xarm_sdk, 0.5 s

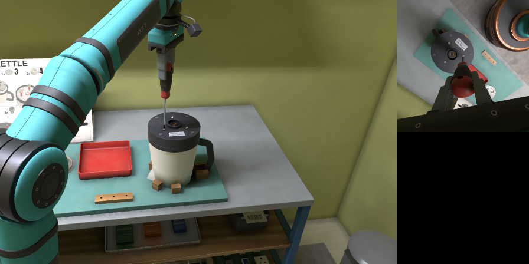R 377 -475 395, 0 -1 -100, -54 84 0, 31. Base. Camera -412 10 811, 67 -51 -54, -57 -82 7
arm.set_servo_cartesian([377.2, -475.1, 394.5, -179.7, -0.3, -147.0])
arm.set_gripper_position(239)
base.move(0.0, 0.0, 0.0)

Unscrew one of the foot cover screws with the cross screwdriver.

arm.set_servo_cartesian([379.0, -475.3, 401.5, -179.7, 0.0, -96.1])
arm.set_gripper_position(168)
base.move(0.0, -0.1, 0.0)
